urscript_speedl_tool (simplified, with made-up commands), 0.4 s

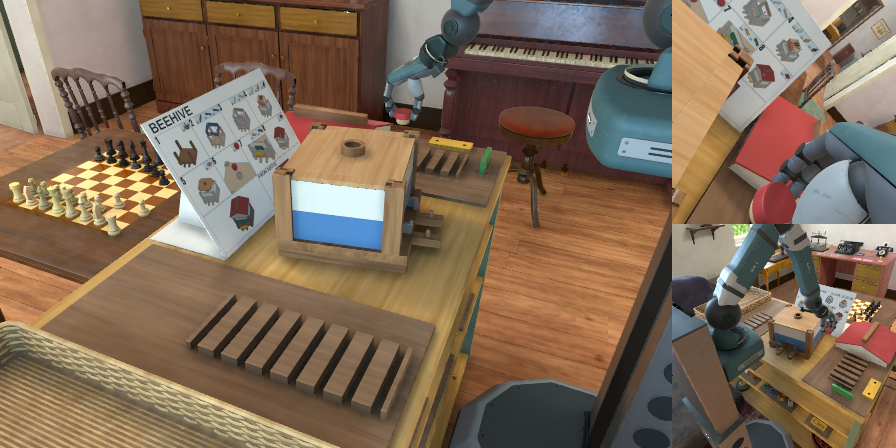R 156 412 1150, 6 99 12, -84 -1 54, 35, tips 15 22 124, 21 72 125, 4 71 125. Base. Camera 611, 0 53 85, 100 0 0

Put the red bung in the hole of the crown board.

speedl(in_tool([-0.011, 0.001, -0.086, 0.00, 0.00, 0.00]), a=5)
rq_move(202)
set_thumb([0.000, 0.000, 0.000])
set_index([0.000, 0.000, 0.000])
set_middle([0.000, 0.000, 0.000])
set_base([0.000, 0.000, 0.000])
